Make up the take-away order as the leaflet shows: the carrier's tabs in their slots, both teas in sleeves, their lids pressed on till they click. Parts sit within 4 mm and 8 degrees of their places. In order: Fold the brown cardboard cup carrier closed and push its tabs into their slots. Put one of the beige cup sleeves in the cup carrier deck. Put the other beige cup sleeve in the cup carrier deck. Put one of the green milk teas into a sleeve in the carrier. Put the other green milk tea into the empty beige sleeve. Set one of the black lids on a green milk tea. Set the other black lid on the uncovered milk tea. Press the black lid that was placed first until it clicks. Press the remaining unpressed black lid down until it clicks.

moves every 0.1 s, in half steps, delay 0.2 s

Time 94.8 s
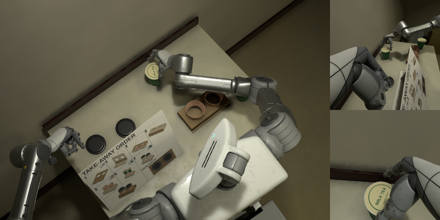C570 R482916455462591486466501594095t510496634i526606637m507609635r489543571e594869405 L418855347548586487473500404000t522453587i519449634m506453580r489457571e396797244

R504508500t500504500i500501500m501500500
Rt500508501i499498501m500501500r500500499
Rt501514501i499496501m500499500r500500497
Rt500512501i499494501m500496500
Rt500512500i499492501m500494500r500500497
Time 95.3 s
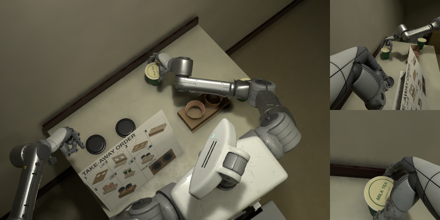C570 R483921455462591486466501594084t511502634i526603636m507601635r489543571e593870403 L418855347548586487473500404000t522453587i519449634m506453580r489457571e395797244

Rt500511500i499491501r500500497
Rt500511500m500495500r500500497
R502498499t500512500m500496500r500501497
Rt500512501r500501497
Rt500512501i499493501r500501497
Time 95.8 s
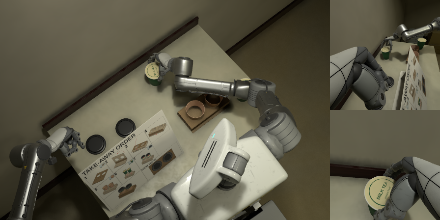C570 R483921455462591486466500594081t511504634i526603636m507600635r489544565e593870403 L418855347548586487473500404000t522453587i519449634m506453580r489457571e396797244

Rt500512500r500501497
R502494499t500513500
R504476498t500512500r500501498
R505454497t500512500i499492501r500502499e509482518
R508432494501496502500t500512500e516472528
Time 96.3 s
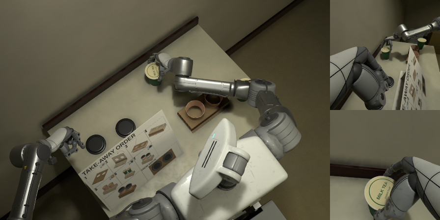C570 R483921455462592486466501594081t511504634i526603636m507600636r489545561e593870403 L418855347548586487473500404000t522453587i519449634m506453580r489457571e395797244

R513414489500494500500t499512500
R519408484500492500500t499512500
R525412479500488500500t499512500
R537428467500480500500t499512500
R551444453500474500500t499512500e565456520
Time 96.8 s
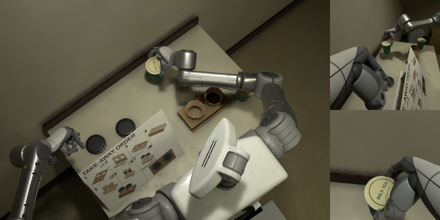C570 R486901452462591485462500592081t511504634i526603636m507600636r489547560e599864409 L418855347549586487473500404000t522453587i519449634m506453580r489457571e396797244

R562466445498470501500t499512500e577458512
R567484441498468501500t499512500e580460504
R569496436497466499500t499512500
R567496437497466499500t499512500
R567498437498466501500t499512500
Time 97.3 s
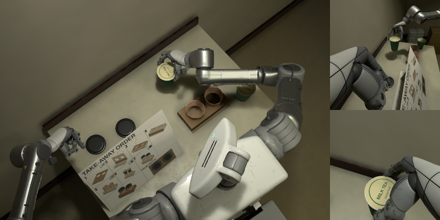C570 R502891436469592475437500578081t511504634i526603636m507600636r489547560e622852412 L419855347548586487473500404000t522453587i519449634m506453580r489457571e396797244

R567500437498466501500t499512500
R567498437497466499500t498512500
R567498437497466499500t498512500
R563504441498468501500t498512500
R556512446498472501500t498512500
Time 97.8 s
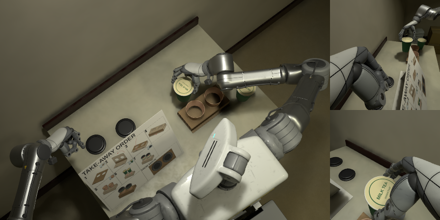C570 R518890420477592467418500557081t511504634i526603636m507600636r489547560e637841410 L419855347549586487473500404000t522453587i519449634m506453580r489457571e395797244

R543514459500480500500t498512500
R529516473499486498500t498512500
R515510486t498512500
Rt498512500
Rt498512500i500492501
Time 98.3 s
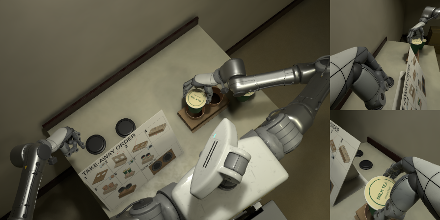C570 R529894409484592463408500540081t511504634i526603636m507600636r489547560e647831408 L419855347548586487473500404000t522453587i519449634m506453580r489457571e395797244

Rt498512500
Rt498512500
Rt497512500
Rt497512500m501496500
R501496497t497512500
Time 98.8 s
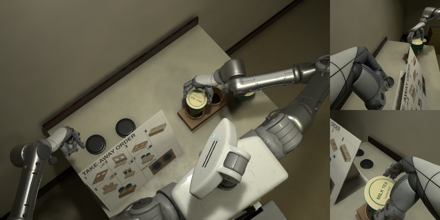C570 R530895409485591463408501539081t511504634i526603636m507600636r489547560e647830408 L419855347548586487473500404000t522453587i519449634m506453580r489457571e395797244

Rt497512500i499492501
Rt497512500
Rt497512500
Rt497512500
R502508499t497512500
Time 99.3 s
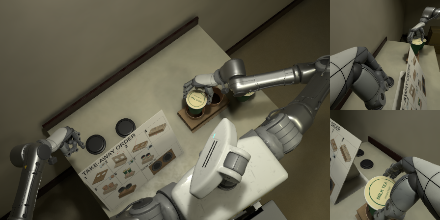C570 R529894409485591463408501539081t511504634i526603636m507600636r489547560e647830408 L419855347548586487473500404000t522453587i519449634m506453580r489457571e395797244

R503526501t497512500
R504540500t497512500
R502546499t497512500
R501550497t497512500
R501550497t497512500
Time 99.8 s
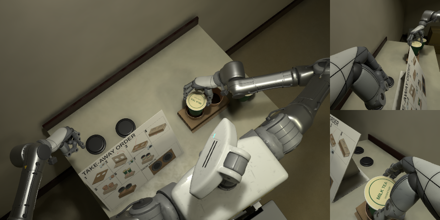C570 R530902409485591462408501539081t511504634i526603636m507600636r489547560e646834407 L419855347548586487473500404000t522453587i519449634m506453580r489457571e395797244

R502546499501500502500t497512500
R504540498t497512500
R504534498t497512500
R501528497t497512500
R502522499t497512500
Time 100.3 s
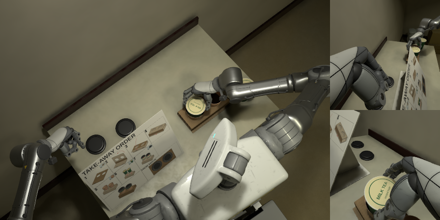C570 R530915409484591462408500539081t511504634i526603636m507600636r489547560e644842404 L419855347548586487473500404000t522453587i519449634m506453580r489457571e395797244

R502516499t497512500
R502510499t497512500
R502504499t497512500
Rt497512500
Rt497512500
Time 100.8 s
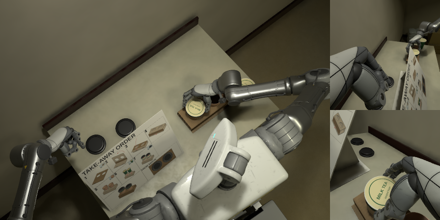C570 R530920409484591462408500539081t511504634i526603636m507600636r489547560e643845402 L419855347548586487473500404000t522453587i519449634m506453580r489457571e395797244

Rt497512500
R501502497t499506500i499496500m500498499
Rt500501500i500500501m500500501
Rt500499500i500501500m500501500
Ri500501500m500501500
R502498499t500499500m500501500
Rt500499500i500501500m500502500
R502486499t499495500i500505500m500505500
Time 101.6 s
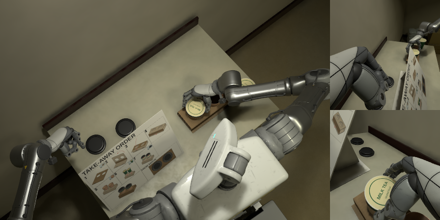C570 R530921409484591462408500539085t511502634i526605636m507602635r489547560e643846402 L419855347548586487473500404000t522453587i519449634m506453580r489457571e395797245

R504464498t498490500i500507500m500508500r500498505
R518448505500508500500t498490499m500509499r500499505
R538444515500518500500t499494499r500499506
R556456520500528500500i499501500m499503500r500499505
R566478521500532500500r500498505
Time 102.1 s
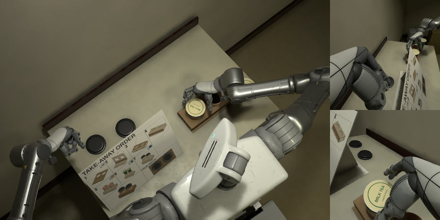C570 R532913410482591463410500543103t509491633i526611635m508611635r489546565e646842402 L418855347549586487473500404000t522453587i519449634m506453580r489457571e395797245

R569494522500532500500
R567500523500534500500r500499502
R566502526502534499500
R568502525501534497500
R567500523499534498500
